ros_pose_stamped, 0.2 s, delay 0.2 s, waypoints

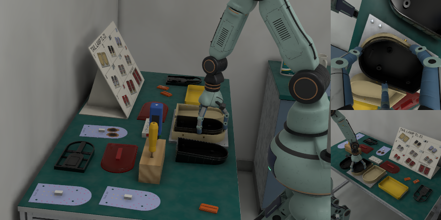R 300 -136 61, 0 1 -100, 100 -1 0, 119, tips 0 -66 148, 61 31 147, -61 31 147. Base. Camera 341 1593 871, 7 -91 -40, -99 -10 6
pose: {position: {x: 0.3003, y: -0.1359, z: 0.0606}, orientation: {x: -0.711, y: -0.703, z: -0.001, w: 0.002}}
gripper: {position: 0.1192}
thumb: {thumb_x: 0.0000, thumb_y: -0.0656, thumb_z: 0.1483}
index: {index_x: 0.0614, index_y: 0.0309, index_z: 0.1474}
middle: {middle_x: -0.0609, middle_y: 0.0314, middle_z: 0.1471}
base: {forward: 0.0000, left: 0.0000, turn_left: 0.000}

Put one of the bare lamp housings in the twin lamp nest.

pose: {position: {x: 0.3007, y: -0.1367, z: 0.0631}, orientation: {x: -0.710, y: -0.704, z: -0.002, w: 0.005}}
gripper: {position: 0.1420}
thumb: {thumb_x: 0.0000, thumb_y: -0.0800, thumb_z: 0.1466}
index: {index_x: 0.0712, index_y: 0.0391, index_z: 0.1470}
middle: {middle_x: -0.0708, middle_y: 0.0393, middle_z: 0.1467}
base: {forward: 0.0000, left: -0.0004, turn_left: 0.000}
